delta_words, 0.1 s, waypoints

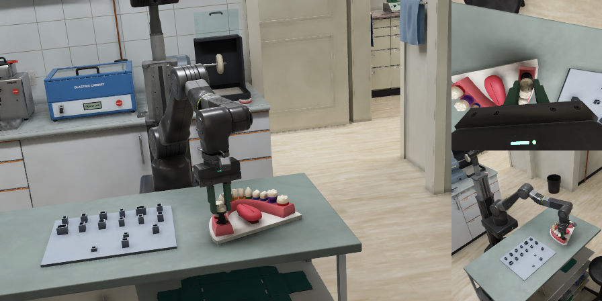R -65 603 1439, 0 100 0, -93 0 -37, 29. Base. Camera 1567, -3 30 95, 100 8 0

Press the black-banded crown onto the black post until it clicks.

R right 0 close 29 B500500500
